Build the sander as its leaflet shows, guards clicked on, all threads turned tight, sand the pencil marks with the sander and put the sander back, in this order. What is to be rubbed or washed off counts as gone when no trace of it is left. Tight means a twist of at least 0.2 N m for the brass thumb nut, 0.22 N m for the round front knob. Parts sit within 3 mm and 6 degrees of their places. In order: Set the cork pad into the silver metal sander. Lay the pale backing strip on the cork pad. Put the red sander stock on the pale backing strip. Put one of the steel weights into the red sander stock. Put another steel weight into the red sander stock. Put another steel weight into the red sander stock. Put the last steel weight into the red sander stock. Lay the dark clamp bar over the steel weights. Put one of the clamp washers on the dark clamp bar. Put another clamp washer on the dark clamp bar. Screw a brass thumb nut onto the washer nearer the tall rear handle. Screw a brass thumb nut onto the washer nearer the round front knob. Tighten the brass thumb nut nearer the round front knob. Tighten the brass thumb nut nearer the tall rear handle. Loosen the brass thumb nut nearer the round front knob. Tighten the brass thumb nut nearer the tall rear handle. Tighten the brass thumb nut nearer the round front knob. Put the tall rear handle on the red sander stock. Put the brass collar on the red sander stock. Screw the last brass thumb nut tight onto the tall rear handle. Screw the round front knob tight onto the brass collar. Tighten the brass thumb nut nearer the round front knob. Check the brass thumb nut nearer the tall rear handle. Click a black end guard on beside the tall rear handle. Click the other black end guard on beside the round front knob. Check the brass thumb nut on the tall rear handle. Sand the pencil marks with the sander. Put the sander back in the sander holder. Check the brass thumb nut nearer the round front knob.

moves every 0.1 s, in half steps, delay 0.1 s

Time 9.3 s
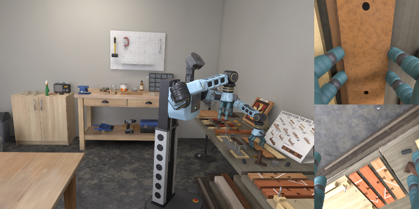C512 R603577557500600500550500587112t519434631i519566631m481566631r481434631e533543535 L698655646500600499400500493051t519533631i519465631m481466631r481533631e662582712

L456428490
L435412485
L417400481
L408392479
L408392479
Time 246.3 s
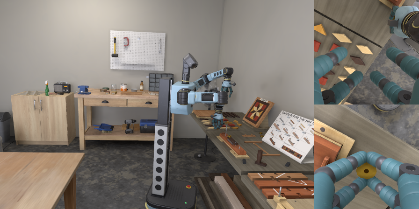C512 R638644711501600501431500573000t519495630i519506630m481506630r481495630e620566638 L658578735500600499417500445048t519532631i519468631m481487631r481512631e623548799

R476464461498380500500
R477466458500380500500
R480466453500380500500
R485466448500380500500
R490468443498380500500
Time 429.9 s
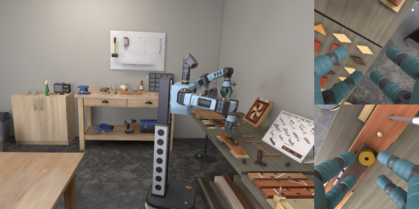C512 R652637666500600500579500562028t518478631i519522631m481522631r481478631e611574602 L658578735500600499417500445048t519532631i519468631m481487631r481512631e623548799

R498518499t500504500i500496500m500496500r500504500
R498536499t500507498i500489497m500489497r500511497
R498546499t500504500i500497500m500497500r500504500
R498544499t500509497i500486495m500487495r500514495
R498530499t500499501i500503501m500503501r500498501
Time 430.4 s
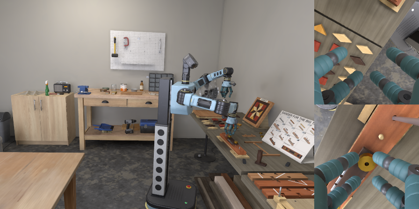C512 R652643666500600500579500562015t518484630i519515630m481515630r481485630e611577603 L658578735500600499417500445048t519532631i519468631m481487631r481513631e623548799

Ri500503501r500497501
R498506499
hold
hold
hold
R498498499502512500500t500505500i500496500m500496500r500504500
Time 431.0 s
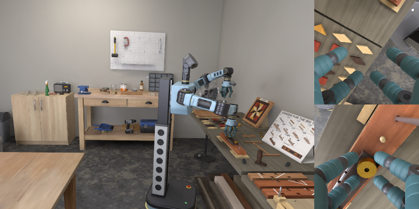C512 R652645666500600500579500562019t518482631i519517631m481518631r481483631e611578603 L658578735500600499417500445048t519532631i519468631m481487631r481513631e623548799

R498498499502532500500
R498500499500570500500t500505500i500496500r500504500e500498500
R498500500500608500500t500505500i500496500m500496500r500504500
R498500500500636500500t500505500i500496500m500496500r500504500
R500498500500648500500t500505500i500496500r500504500
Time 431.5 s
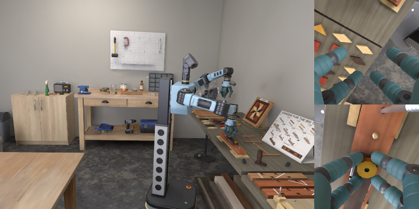C512 R652645666500600500599500517006t518490631i519512631m481513631r481488631e611578603 L658578735500600499417500445048t519532631i519468631m481487631r481512631e623548799

R498498499500652500500t500505500i500496500m500496500r500504500
R498500499500654500500t500505500i500496500m500496500r500499500
R498500499500654500500t500500499i500496500m500496500r500499500
R498500499500654500500t500498500i500496500m500501500
R498500499500654500500t500503499i500498499m500498499r500503499
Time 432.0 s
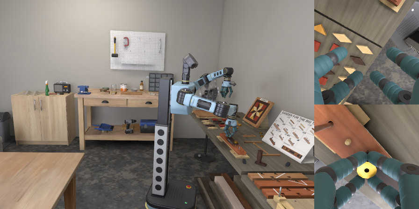C512 R653645666500600500564500423000t518492631i519507631m481509631r481489631e610580603 L658578735500600499417500445048t519532631i519468631m481487631r481512631e623548799

R498500499500654500500t500508497i500494497m500494497r500508497
R498500499500654500500t500511496i500490495m500487495r500513495
R498498499500654500500t500510496i500489494m500488495r500512495
R498498499500656500500t500509496
R498498499500656500500r500509496
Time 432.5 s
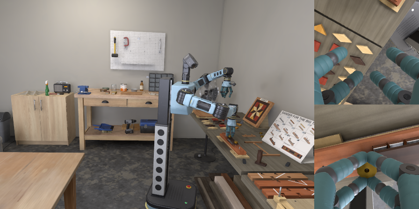C512 R652645666500600500465500406000t519495631i519507630m481507630r481494629e609583603 L658578735500600499417500445048t519532631i519468631m481487631r481513631e623548799

R498500499500654500500i500489495
R498500499500654500500
R498500499500654500500
R498498499500654500500
R498498499500654500500
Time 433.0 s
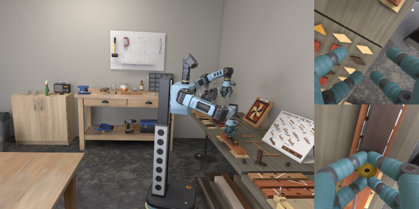C512 R653645666500600500401500485000t519495631i519507630m481507630r481495629e609587603 L658578735500600499417500445048t519532631i519468631m481487631r481513631e623548799

R498498499500654500500
R498500499500656502500
R498498500500656502500
R498500500500656502500
R498498500500654500500
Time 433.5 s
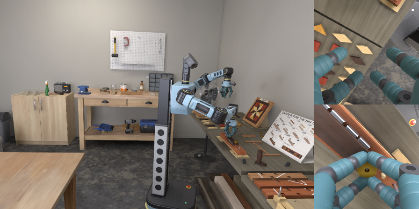C512 R653645666500600500439500579000t519495631i519507630m481506630r481495629e607591604 L658578735500600499417500445048t519532631i519468631m481487631r481512631e623548799

R498500500500654500500
R498498500500646500500
R498498500500608500500
R498498500500562500500
hold
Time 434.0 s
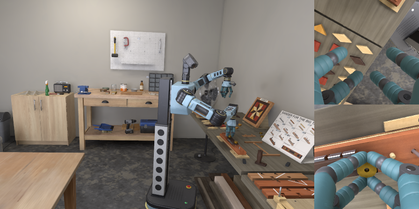C512 R652645666500600500520500598000t519495631i519507630m481506630r481495629e606595605 L658578735500600499417500445048t519532631i519468631m481487631r481512631e623548799

Rt500507497i500491496m500492496r500507497
Ri500492496m500493497r500505497
Ri500491496m500492497r500507497
R498498500500494500500t500506497i500492496m500493497r500506497
R498498499500480500500t500500499i500498499m500499499r500500499
R498498499500450500500t500493500i500505500m500506501r500494501
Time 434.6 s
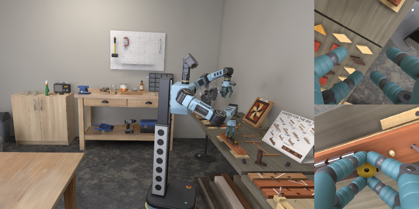C512 R652645666500600500522500598000t519495631i519507630m481506630r481494629e606595605 L658578735500600499417500445048t519532631i519468631m481487631r481513631e623548799

R498500499500408500500t500491500i500508500m500508501r500492501
R498500499500374498500
R498500499500354498500i500505501
R500498498502346500500r500498501
R498498499500344500500
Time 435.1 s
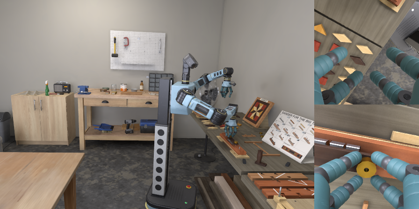C512 R652645666500600500454500589012t519486631i519514631m481514631r481486631e607591604 L658578735500600499417500445048t519532631i519468631m481487631r481512631e623548799

R500498498500344500500
R498498499500344498500
R498500499500342498500
R498500499500342498500
R498500499500342500500
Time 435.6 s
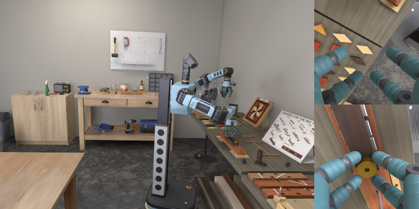C512 R653645666500600500400500502013t519486631i519515631m481514631r481485631e609587603 L658578735500600499417500445048t519532631i519468631m481487631r481512631e623548799

R498498499500344500500
R498498499500344500500
R498498499500342498500
R498498499500342498500
R498498499500342498500
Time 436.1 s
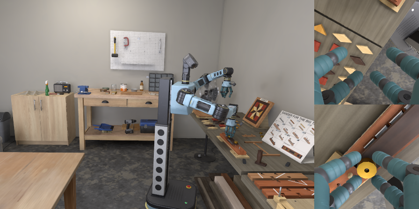C512 R653645666500600500451500413013t519486631i519515631m481514631r481485631e609583603 L658578735500600499417500445048t519532631i519468631m481487631r481512631e623548799

R498498499500342500500
R498498499500342500500
R498500500500344500500
R498500499500344500500
R498498499500344500500
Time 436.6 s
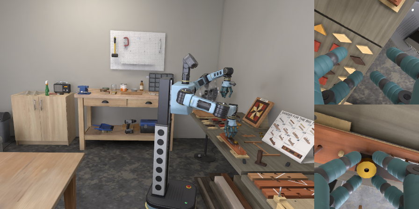C512 R652645666500600500554500416013t519486631i519515631m481514631r481485631e610580603 L658578735500600499417500445048t519532631i519468631m481487631r481513631e623548799

R498498499500342500500
R498498499500342500500
R500498498500342500500
R498500499500342500500
R498500499500342500500
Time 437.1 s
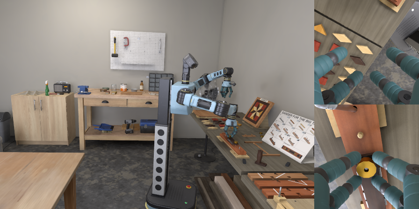C512 R653645666500600500600500507013t519486631i519515631m481514631r481485631e611578603 L658578735500600499417500445048t519532631i519468631m481487631r481512631e623548799

R498500500500368500500
R498498500500414500500
hold
hold
hold
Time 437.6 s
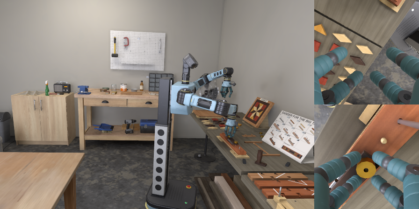C512 R652645666500600500572500569013t519486631i519515631m481514631r481485631e611577603 L658578735500600499417500445048t519532631i519468631m481487631r481512631e623548799

hold
R498500499500514500500t500504500i500494500m500495500r500506500
R498500499500532500500
R498500499500572500500t500504500m500495500
R500498498500610500500t500505500i500494500m500495500r500506500
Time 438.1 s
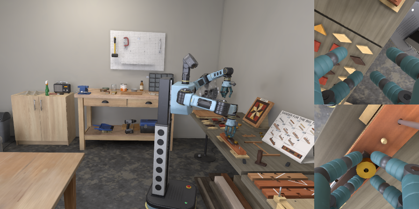C512 R652645666500600500578500563006t519489631i519511631m481511631r481490631e611577603 L658578735500600499417500445048t519532631i519468631m481487631r481512631e623548799

R500498498502638500500i500494500m500495500r500506500
R498498499502652500500t500505500m500495500
R498500499502656500500t500501500i500498499m500498499r500503499
R498500499500658500500t500504498i500493496m500493496r500507496
R498500499500658500500t500507496i500488493m500488493r500512493
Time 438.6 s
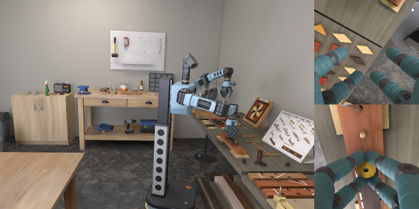C512 R653645666500600501597500474000t519492632i519507632m481508632r481494632e610579603 L658578735500600499417500445048t519532631i519468631m481487631r481512631e623548799

R498500499500658500500t500508496i500487493m500487493r500513493
R498498499500658500500t499508496i500487494m500486494r500513493
R498498500500658500500
R498498500500658500500r500513494
R498498500500656500500
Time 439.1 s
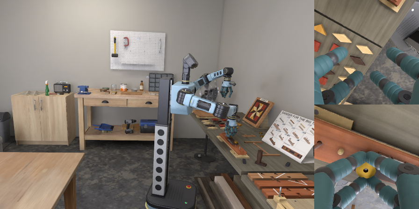C512 R653645666500600500523500403000t519494630i519505631m481506631r481495631e610582603 L658578735500600499417500445048t519532631i519468631m481487631r481513631e623548799

R498498500500656500500
R498498500500658500500
R498498500500658500500
R500498500500658500500
R500498498500658500500
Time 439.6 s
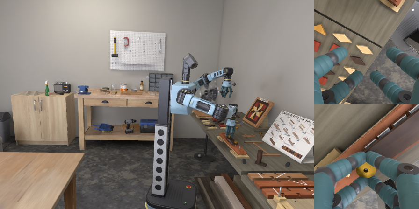C512 R652645666500600500425500434000t519494630i519505631m481507631r481496631e609586603 L658578735500600499417500445048t519532631i519468631m481487631r481512631e623548799

R500498498500658500500
R500498498500658500500
R500498498500658500500
R500498498500658500500
R500498498500658500500e497514505
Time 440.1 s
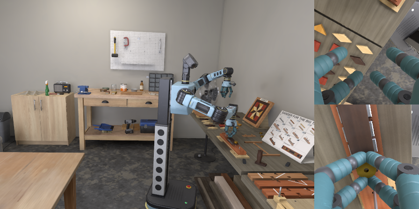C512 R652645666500600500406500535000t519494630i519505631m481507631r481496631e608590603 L658578735500600499417500445048t519532631i519468631m481487631r481512631e623548799

R500498498500658500500
R500498498500658500500
R500498498500658502500
R499498496500650500500
R497498497500610500500
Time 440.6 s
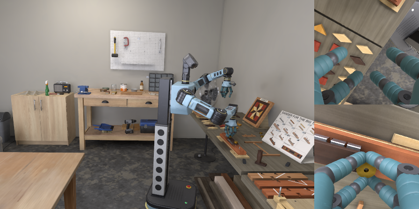C512 R652645666500600500486500599000t519494630i519505631m481507631r481496631e607593604 L658578735500600499417500445048t519532631i519468631m481487631r481512631e623548799

hold
R498498499500526500500
hold
hold
Rt500508497
